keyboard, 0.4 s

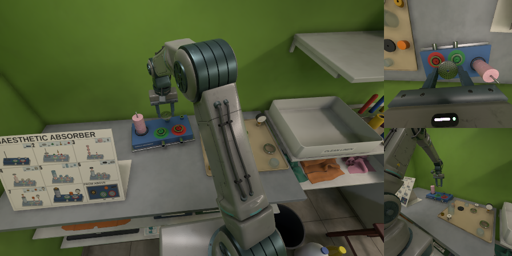R -117 537 586, 0 100 0, -97 0 -22, 49. Base. Camera 722, 0 73 68, 100 0 0

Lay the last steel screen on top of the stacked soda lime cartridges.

> a89 r20 w10 x10
